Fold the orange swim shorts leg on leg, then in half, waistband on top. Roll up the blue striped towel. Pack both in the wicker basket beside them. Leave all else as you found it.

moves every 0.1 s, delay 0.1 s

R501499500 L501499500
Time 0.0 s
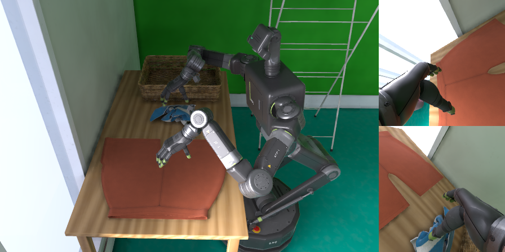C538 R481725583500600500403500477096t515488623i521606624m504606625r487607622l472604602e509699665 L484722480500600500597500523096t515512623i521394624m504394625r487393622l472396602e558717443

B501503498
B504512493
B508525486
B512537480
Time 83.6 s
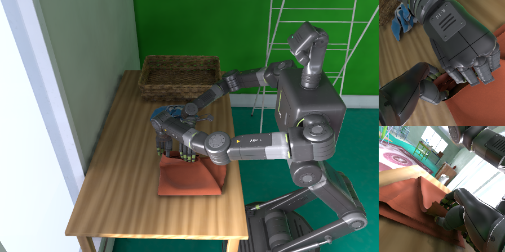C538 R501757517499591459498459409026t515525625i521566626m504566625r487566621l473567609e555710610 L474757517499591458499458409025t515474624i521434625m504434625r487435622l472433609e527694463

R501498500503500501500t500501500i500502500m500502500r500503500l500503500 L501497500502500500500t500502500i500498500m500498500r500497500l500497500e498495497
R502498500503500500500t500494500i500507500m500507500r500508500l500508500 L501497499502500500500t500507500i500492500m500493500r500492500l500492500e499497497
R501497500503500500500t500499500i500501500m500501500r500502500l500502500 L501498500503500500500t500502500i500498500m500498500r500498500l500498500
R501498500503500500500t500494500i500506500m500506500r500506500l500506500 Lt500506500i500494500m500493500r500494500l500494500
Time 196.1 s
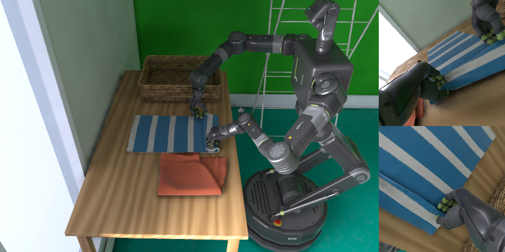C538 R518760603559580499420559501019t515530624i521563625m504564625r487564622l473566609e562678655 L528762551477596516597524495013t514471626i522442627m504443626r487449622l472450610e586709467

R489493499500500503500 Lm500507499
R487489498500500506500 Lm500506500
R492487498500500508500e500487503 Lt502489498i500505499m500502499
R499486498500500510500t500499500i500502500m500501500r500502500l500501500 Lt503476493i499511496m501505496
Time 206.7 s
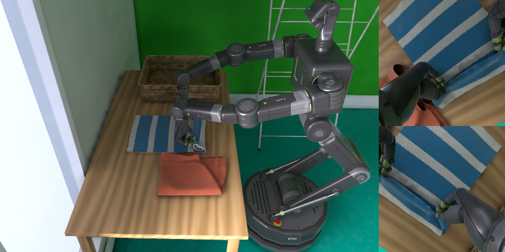C538 R502757598567574490426567493000t515537626i523552626m506550626r487547621l473549610e559685632 L502757551567574508574434491000t513464625i519448625m502450626r488453622l472451610e559691514

hold
L503498500
hold
hold
hold
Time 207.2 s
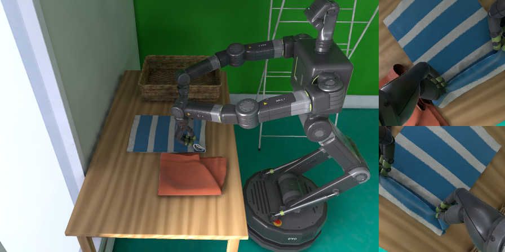C538 R502757598567574490426567493000t515537626i523552626m506550626r487547621l473549610e559685632 L502757551567574508574434491000t513464625i519448625m502450626r488453622l472451610e559692514

hold
R503498501 L503499499 B501500500
R505498501 L504499499 B502500500
R506499501 L505499500 B504500500
R507499501 L507499500 B505500500
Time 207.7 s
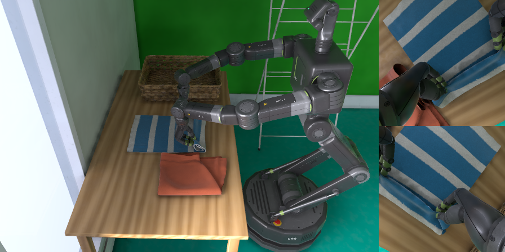C538 R503757598567574490426567493000t515537626i523552626m506550626r487547621l473549610e559684633 L502757551567574508574434491000t513464625i519448625m502450626r488453622l472451610e559692512

R507499501 L508499500 B506500500
R509498501 L510499500 B508500500
R511498500 L511498500 B509501500
R512499501e500492514 L512498500 B510501500
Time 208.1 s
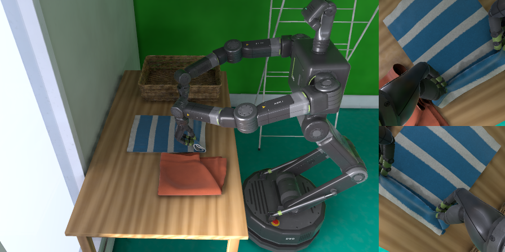C538 R503757598567574490426567493000t515537626i523552626m506550626r487547621l473549610e556683639 L502757551567574508574434491000t513464625i519448625m502450626r488453622l472451610e557693508

R514499501 L513498500e502499486 B512500500
R515498501 L515499500 B513500500
R515499501 L514498501 B513501501
R516500501 L516499501 B514501501
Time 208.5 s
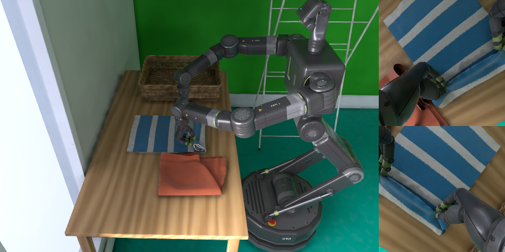C538 R503757598567574490426566493000t515537626i523552626m506550626r487547621l473549610e552679645 L502757551567574508574434491000t514464625i519448625m502450626r488453622l472451610e553693501

R517498501 L517498499 B515501500
R517498501 L518499500 B515500500
R518499501 L517500501 B516500500
R519499501 L518499501 B516501500
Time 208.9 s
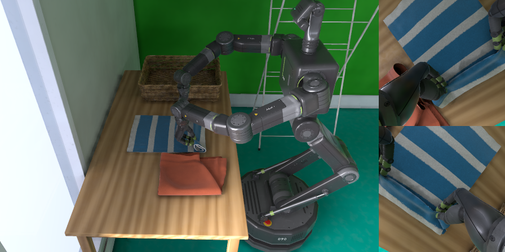C538 R503757598567574490426566493000t515537626i523552626m506550626r487547621l473549610e547677651 L502757550567574508574434491000t514464625i519448625m502450626r488453622l472451610e549694494

R518499501 L518499501 B516501500
R519498500 L519498499 B517501501
R519498501 L519498500 B517501500
R518500501 L517499501 B516500500
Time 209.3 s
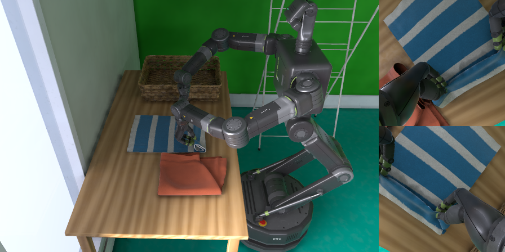C538 R503757598567574490426566493000t515537626i523552626m506550626r487547621l473549610e541675657 L502757550567574508575434491000t514464625i519448625m502450626r488453622l472451610e544695488

R518499502e503494509 L518499501 B516500500
R518499501 L518499501e503499491 B515501501
R517498501 L517499500e503498492 B515501500
R516499500 L515499499 B514500500
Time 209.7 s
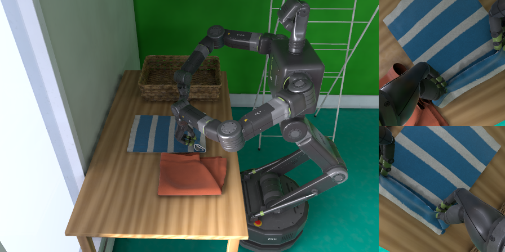C538 R503757598567574490426566493000t515537626i523552626m506550626r487547621l473549610e535673661 L502757550567574508574434491000t514464625i519448625m502450626r488453622l472451610e539696483

R514499501 L515499500 B514500500
R514499502 L515499501 B513501500
R513498501 L513498501 B512501500
R512499500 L512499500 B510500500
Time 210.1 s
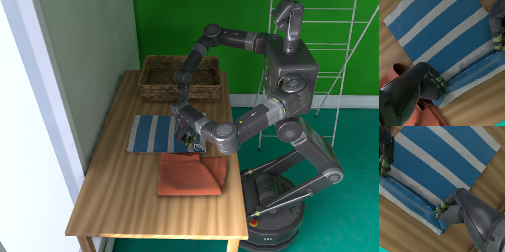C538 R503757598567574490426567493000t515537626i523552626m506550626r487547621l473549610e531672664 L502757551567574508574434491000t514464625i519448625m502450626r488453622l472451610e535696480

R511499500 L511499500 B509500500
R510499501 L510499500 B508501500
R509499501 L508499500 B507501501
R507499500 L507499500 B506500501
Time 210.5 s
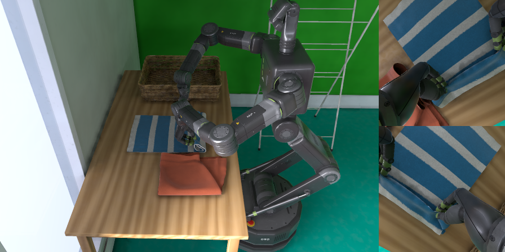C538 R503757598567574490426567493000t515537626i523552626m506550626r487547621l473549610e528671666 L502757550567574508574434491000t514464625i519448625m502450626r488453622l472451610e532696478

R505499500 L505499500 B504500500
R503499501 L503499500 B502500499
R503499501
hold
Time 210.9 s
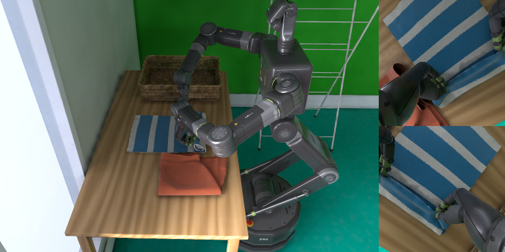C538 R503757598567574490426567493000t515537626i523552626m506550626r487547621l473549610e526671666 L502757551567574508574434491000t514464625i519448625m502450626r488453622l472451610e531697477

hold
L501499500
hold
hold
R500500500500500501500 L499499500500500501500
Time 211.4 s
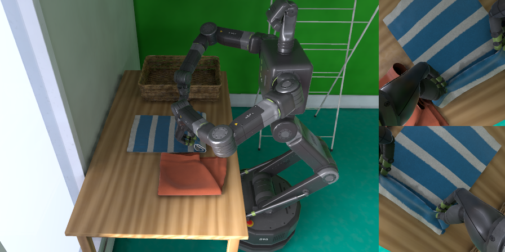C538 R503757598567574490426567493000t515537626i523552626m506550626r487547621l473549610e526671666 L503757551567574508574434491000t514464625i519448625m502450626r488453622l472451610e530697477

R498500500500500503500 L498500500500500503500
R497501500500501504500 L497501500500500504500
R497501500500501504500 L497501500500500504500
R498501500500501503500 L496501500500500503500
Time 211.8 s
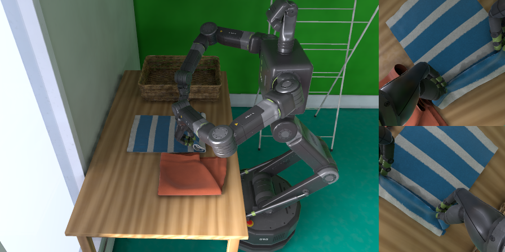C538 R502758598564576490423564494000t515537626i523552626m506551626r487547621l473549610e526671667 L501758551564576508577437491000t514464625i519448625m502450626r488453622l472451610e531697477

R497501500500500503500 L497501500500500502500
Rt503530487i497484493m499494496r500503500l500502500 L498500500500500502500t504472488i501513494m502506496r499497500l500497500
Rt501513495i498498499m499501498r500507500l500505500 Lt503487496i501503498m501498498r499493500l499494500
Rt500501498i499506500m499505499r500507500l500508500 Lt501498499i501496500m501494499r500493500l501494499
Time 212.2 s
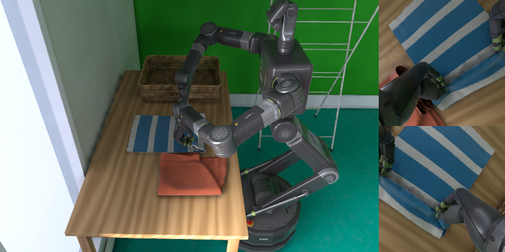C538 R501759598562578490421561494000t515538626i524552626m505551626r487548621l473550610e526671667 L500759551562578508579439491000t515464625i522448625m503450626r487452622l472450610e531697477

Rt501499499i498507500m499505500r500508500 Lt500500499i499495500m501494500r500492500l500493500
Rt501498499i498503498m499504500l500505500 Lm501495500l500495500
Lr500497500l500496500
Rt500499500i499499499m500501500 Lm500499500
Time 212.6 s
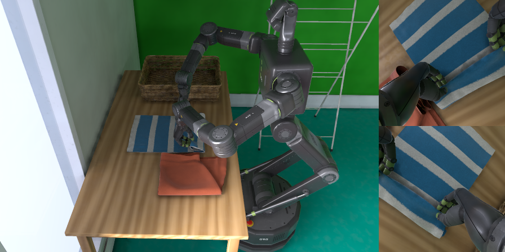C538 R501759598562578490421561494005t515537624i522558626m504557625r487557621l473558610e526671667 L500759551561578508579439491005t515463624i521443625m504443625r487443621l472443609e531697477

Rt500498500i500501500m500502500r500502500l500503500 Lt500502500i500498500m500499500r500498500l500497500
R500498500
Rt500496500i500503500m500503500r500504500l500504500 Lt500504501i500497500m500497500r500496500l500496500
Li500497500
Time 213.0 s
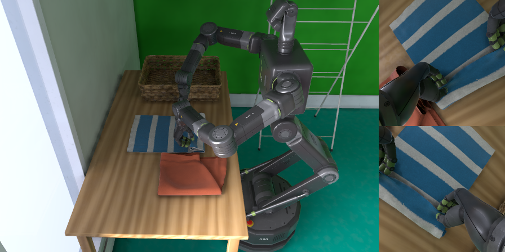C538 R501759598562578490421561494008t515535624i521558625m504559625r487559621l473561610e526671667 L500758551561578508579439491008t515465624i521441625m504442625r487441622l472439609e531697477

Rt500497500i500503500m500503500r500503500l500503500 L500499500t500503500i500497500m500497500r500497500l500497500
R500499500t500497500i500504500m500503500r500503500l500504500 Lt500504500i500497500m500497500r500497500l500497500
L500498500t500503500m500497500l500497500
Lr500498500
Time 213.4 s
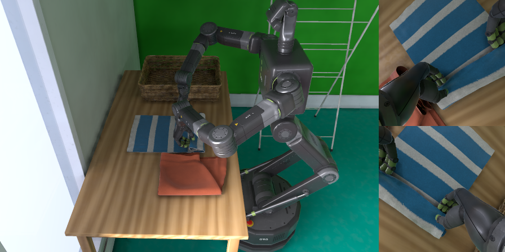C538 R500758598562578490421561494017t515531624i521563625m504563625r487563621l473566610e526670666 L499758551562578508579439491017t515469624i521437625m504437625r487437622l473435609e531697477

R500498500m500501500 L500498500i500499500
R494495500500500502500 L494496500500500501500
R488492500500501503500t500499500m500501500r500501500 L488492500500499503500t500501500i500499500r500499500
R488490500500501505500 L488490500500499505500
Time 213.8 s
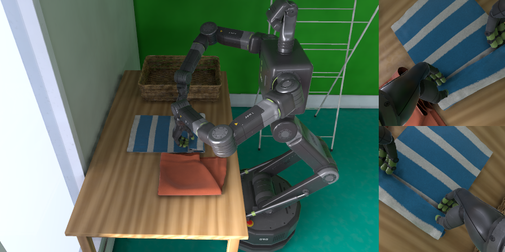C538 R499758598561579490421561494019t515530624i521564625m504564625r487564621l473567610e526670666 L498758551561579508579439491019t515470624i521436625m504436625r487436622l473433609e530696477

R492489500500501506500t500498500i500501500m500501500r500502500l499501500 L492489500500499506500t500502500i500499500m500499500r500499500l500499500
R498488500500501507500m500501500 L498488500500499507500t500501500i500499500r500499500
R503487500500501509500t500497500i500503500m500502500r500502500l500502500 L502486500501499509500t500502500i500497500m500497500r500498500l500497500
R506486501500501511500m500502500 L506486500501499510500i500498500
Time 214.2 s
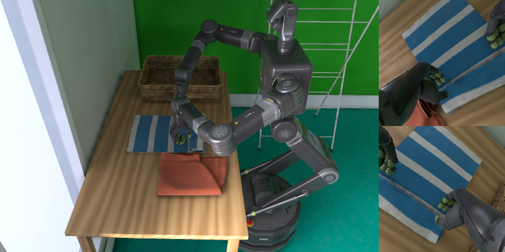C538 R495753598553584489415553495022t515528624i521565625m504565625r487566621l472568610e527667667 L494753551553584509585447492022t515472624i521435625m504435625r487434622l473433609e530694476

R507485500499501512500t500497500i500503500m500503500r500503500l500503500e507485510 L507485500501499512500t500502500i500498500m500497500r500498500l500497500
R508485500499501513500m500503500e507486509 L508486500501499513500t500503500i500498500m500498500r500497500l500498500
R509487500499501514500t500497500i500503500m500503500r500503500l500504500e507488508 L509488499501499514500i500498500m500498500l500498500
R510491500499501514500m500503500r500503500e507495510 L511491500501499514500t501503500i500497500m500497500r500497500l500497500
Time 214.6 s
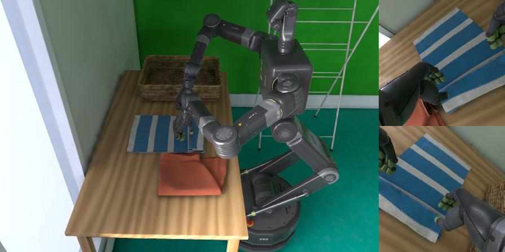C538 R497749598539591487408539496027t515526624i521568625m504568625r487569621l473570610e530662671 L496748551540591511592461493027t514474624i521433625m504432625r487432622l473430609e533693471

R511494500500501514500t500497500i500503500m500503500r500503500l500503500e505499507 L511494500501499514500
R513498501500501514500t500497500i500503500m500503500r500503500l500502500 L512498500500499514500t500503500i500497500m500497500r500497500l500497500
R513498500500500514500t501497500i500503500m500503500r500503500l500503500 L513498500500499514500
R515501500500500513500t501497500i500503500l500503500 L515501500500499513500t500504500i500496500m500497500r500497500l500497500
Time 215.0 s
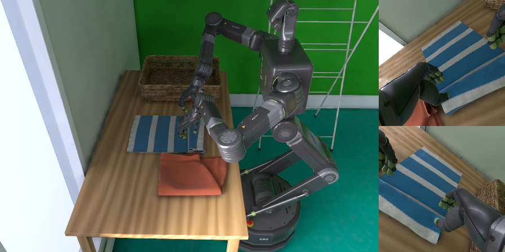C538 R501746598517598486401517497035t514522624i521572625m504572625r487573621l473574610e532660675 L500746551517598513598484494034t515477624i521429625m504428625r487428622l473426609e537693466

R515501499500501513500t500497500i500503500m500503500r500503500l500503500 L516501500501500513500t500502500i500498500
R517502499500501513500t500497500l500503500 L517501500501500513500t500504500i500497500m500497500r500497500l500496500
R518503499500500512500t500497500i500502500m500503500r500503500 L518503500501500512500t500502500l500498500e508509495
R518504500499500511500t500497500i500502500l500502500 L517504500501500511500t500504500i500497500m500497500r500497500l500497500
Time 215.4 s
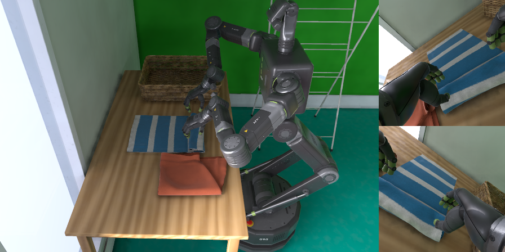C538 R506747598498599487400498498041t515519624i521575625m504575625r487576621l473578610e533666677 L506747550499599514600502494040t515481624i521426625m504425625r487425622l473422609e541697464

R517505500499500511500t500497500i500503500m500502500r500503500l500502500e497516496 L517505500500500511500t500502500
R516505500500500510500m500502500l500502500e496516495 L516506500500500509500t500503500i500497500m500497500r500497500l500497500
R515506499500500509500t500498500i500502500m500502500r500502500l500502500 L515506500501500508500
R513506499500500507500 L513505500501500507500t500502500i500498500m500498500r500498500l500498500
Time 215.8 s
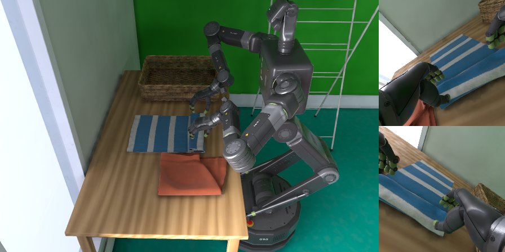C538 R513749597483598486401483498047t515516624i521578625m504578625r487579621l473580610e532673676 L512749551484598515598517494047t515484624i521422625m504422625r487422622l473420609e544702463

R511505500500500506500e501520499 L512505500500500506500
R507503500 L507503501500500504500
L503501501
hold
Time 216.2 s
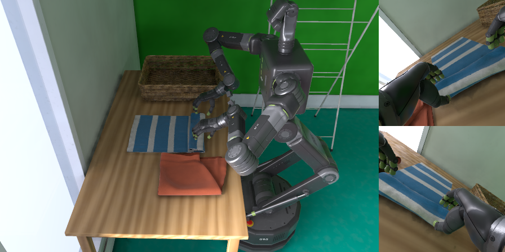C538 R516751597477596486403476498049t515515624i521579625m504579625r487579621l473581610e532681675 L515751551477596516597524495049t515485624i521421625m504421625r487421622l473418609e547706462

hold
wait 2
R499499500 L499499500
hold
hold
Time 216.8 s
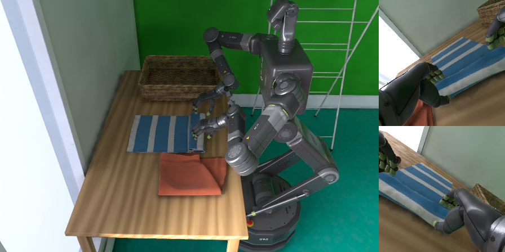C538 R516751597477596486403476498049t515515624i521579625m504579625r487579621l473581610e532681675 L515751551477596515597524495049t515485624i521421625m504421625r487421622l473418609e547706462

hold
R501502500 L500502500
R501504500499500501500e504510503 L500505500
R501507500e504512503 L500507500
R501509501e503510502 L500508500
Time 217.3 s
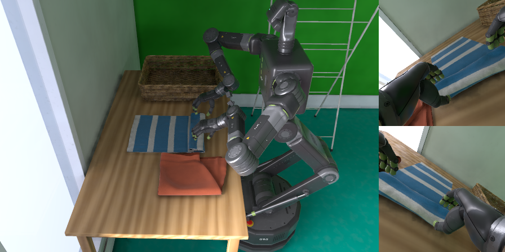C538 R516752597476596485403476498049t515515624i521579625m504579625r487579621l473581610e532682675 L514752551477596516597524494049t515485624i521421625m504421625r487421622l473418609e547706462

R501510501e503510501 L500510499500499501500
R501510501e505513502 L500511499m500501500l500501500
R501510501500500501500 L500511500
R501511501 L499510500
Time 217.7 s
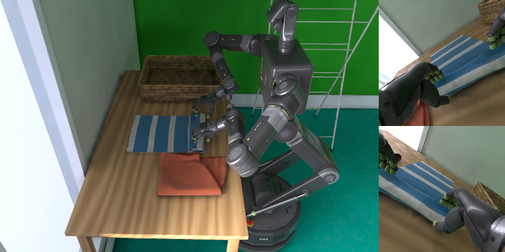C538 R516756597476596485403475499049t515515624i521579625m504579625r487579621l473581610e534687676 L514756550476596515597525495049t515485624i521421625m504421625r487421622l473418609e548708463

R501510500500500501500 L499510500
R501509500i500499500m500499500r500499500e505511501 L500509499i500501500r500501500
R501507501 L500507499501500501500
R500506501t500503500i500498500m500497500r500497500l500499500 L500505500t500497500i500503500m500503500r500503500l500503500
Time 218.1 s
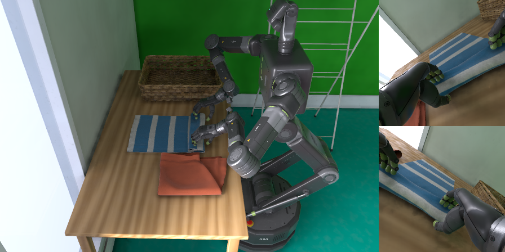C538 R516761597475596485403474498049t515515624i521579625m504579625r487579621l473581610e535691676 L514761550476596515597525495049t515485624i521421625m504422625r487421622l473419609e549710463

R499503500t500505500m500499500r500494500l500494500 L499503500500500500500t501495500i500502500m500501500r500506500l500506500
R498500500t501513499i500495500m500497499 L497500500t501487498i500506499m500503499
R497498500t500503500m500496500r500497500l500499500 L497498500500500499500t500496500i500504500m500504500r500503500l500502500
R497498500500500499500t501508499i500495500m500496500r500497500l500496500 L497498500t500494499i500504500m500503500r500504500l500504500
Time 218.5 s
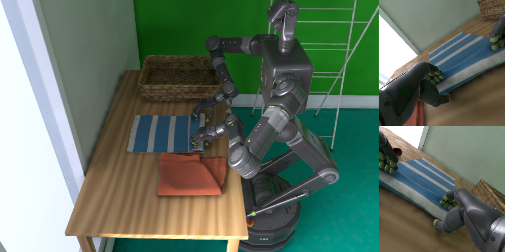C538 R515763598475596485403474499041t515520624i521576625m504577625r487574621l473577610e536693676 L513762550476596516597525495041t515480624i521425625m504424625r487426622l473424609e550710463

R497498500t501518495i500490498m501493499r500496500l500495500 L497498500500500499500t500502501i500500501m500501501r500502500l500502500
R497498500500500499500t503530490i500484496m501490497r500496500l499494499 L497498500t500498500i500504500m500504500r500504500l500505500
R497498500t502526491i500485497m500490498r500495500l499495500 L497498500500500499500i500504500m500504500l500503500e495496501
R497498500500500499500i500489497m500492498r500495500l500495500 L497498500t500496500i500506500m500505500r500505500l500505500
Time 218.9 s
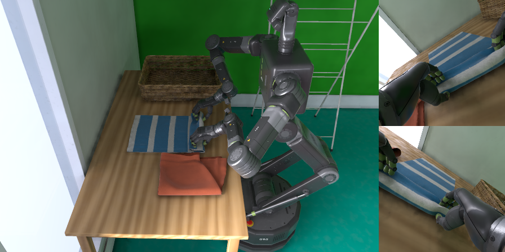C538 R514762598476596485403475499020t516534621i521568624m504570624r487571621l473573610e536692677 L512762550477596516597524495035t515477624i521428626m504427625r487428622l472427609e549709463

R497498500t501513495i499489497m500494499r500494500l500495500 L497499500500500499500i500505500m500505500
R497498500500499499500t501514494i499488497m500493499r500495500l500495500 L497498500t500497500i500505500m500505500r500505500l500505500
R497498501t501515494i499487497m500493499r500496500l500496500 L497498500500500499500t500497500i500504500m500505500
R497498501500500499500t502516493i500486496m500493498r500497500l500497500 L497498500t500496500i500505500m500505500r500505500l500505500
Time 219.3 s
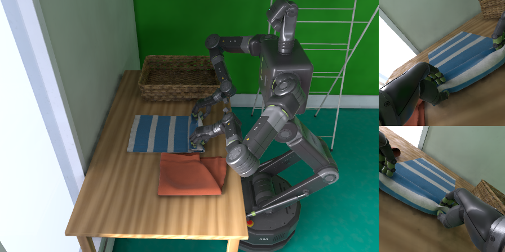C538 R513762598478596485403477498005t517543620i520563624m504563624r487563621l472566609e536691677 L510762550478596516597523495024t515473624i521435625m504433625r487434622l472433609e548708463

R497498500t502518492i500485495m500492497r500496500l500497500 L497499500m500505500
R497498500500500499500m500492498l500497500 L497499500499501499500t499496500i500505500m500505500r500505500l500505500
R497498500 L497499500t499495500m500505500
R497498500500500499500t502519491i500484495m501492497r500498500l500498500 L497498500500500499500t499495500
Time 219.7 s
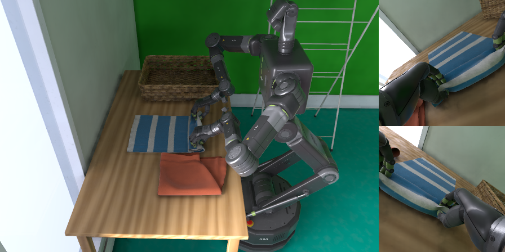C538 R512761598479597485402478498004t517543620i521562624m504562624r487560622l472562609e536689678 L509761550479596516597522495018t516471624i521439626m504438626r487439622l472437609e547707463

Rm501491497 Lt500494500
Rt502520491r501498500l500498500 Lt501488497i499507498m500504499r500505500l500504500
Ri499484495 L500500500t502477492i499513496m500507497r500507500l500507500
Rt502521490i498484494m500491496r500498500 Lt502476491i499514495m500508497r500507500
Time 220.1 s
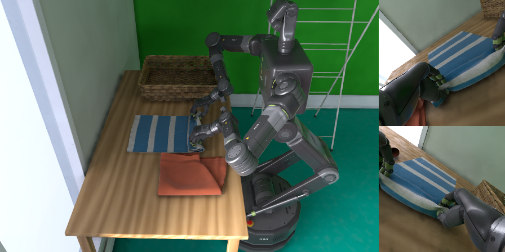C538 R511761598480597485402479498004t517542621i522561625m504561625r487558622l473560609e535689678 L508761550480597516598521495012t515469625i521441626m504441626r487442622l472440609e547707463

Ri498483494m500490496r500498500l500499500 Lt501483494i500509497m500506498
Rt502522489r500497500l500499500 Lt501487496i500507498m500503499l500502500
Rt502522490 Lt500490497i500505498r501503499
Rl500499500 Lt500492498i500505499
Lt500493498i500504499m500502500l500501500
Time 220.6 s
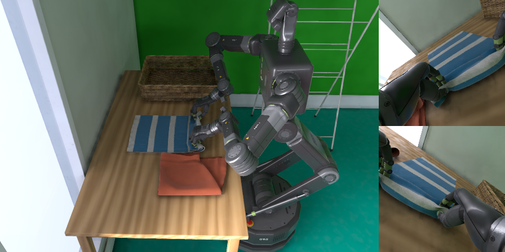C538 R511761598480597485402479498004t516542621i520561625m503560625r487556622l473558609e535689678 L508761550480597516598521495006t516466625i521445625m504444625r487448622l472448609e547707463

Rt502520491r500498499l500499500 Lt500495498i500503499
Rt502518491i500484494m501491496 Lt500495499r500503499
Rt502518492m501491497l500499500
Rt501517493i500485495 Li499502500m500501500
Rt501516493 Lt499495499
Ll500501500
Rt501514494i500486495r500498499 Lr500502500
R499498500500500499500t501513495i500487496m500492497e498494499 L500498500500500498500r500501500l500499500
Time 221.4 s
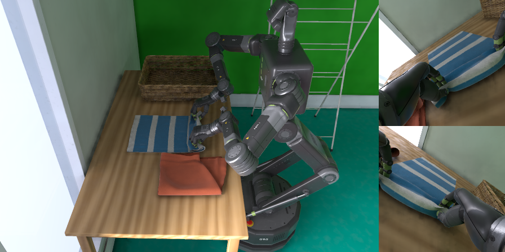C538 R511761598480597485402479498004t517542622i520562626m504560626r487556622l473556609e535689678 L508761550480597516598521495008t515468625i521445626m504445626r487450622l472449609e547707463

R498496501500500496500t500512495 L499496500500500496500i500500499m501500500r500497500l500496500
R496493501501500494500t500512496i499488496 L497494500499500495500t500494499i500499500r500494499l500494500
R496492501501499493500t500511496m501493497r501498500l500499500 L497493500499501494500t500495499i500502500m500502500r500498500l500498500
R495492500501499493500t500510496i500489496 L496491500499501492500i500506499m500506499r500505500l500505500
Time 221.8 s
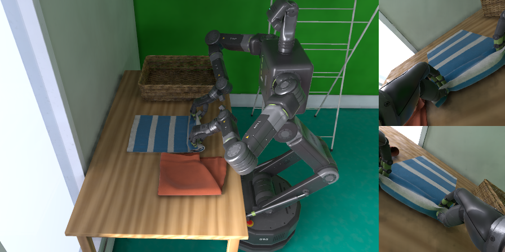C538 R510760598485598485401484498005t517541622i521561626m503560626r487555622l473556609e535685678 L508760550485598515599516494008t515467625i521444626m504444626r487448622l472446609e546705463

R494491500500500492500t500510497i500490497 L495491500499501491500i500508499r500505500l500505500
R493491500500500490500m500494498 L494491500499501490500i500508498m500506499r500505499l501505500
R493491500500499489500 L494492500500500490500m500506499
R491491500501499489500t500510497 L493492500500500489500t500486496i499506497m500503498
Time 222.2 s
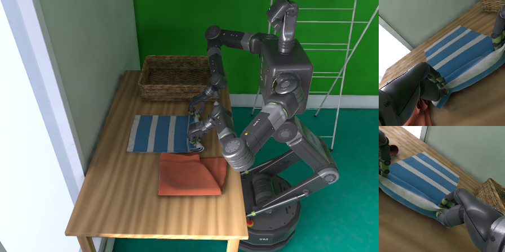C538 R508757598497599486400496497005t517540623i521561626m504560626r488554622l473555609e534679679 L506757550498599514600503493006t515468626i521448626m504448626r487451622l472450609e543700463

R491492501501499489500t499508497i500491497r500498499l500499500e496479496 L492491500499501489500t502473491i499512495m501506496
R490492501500500488500t499506498i500493498m501495498 L490491500499501488500t504462484i498518492m501508495e488484505
R489492501500500488500t499505498m501496498 L489492500499501487500t504462483i498519492m501510495
R488492500500499488500t499504499i499495499 L489493500499500487500i497519491
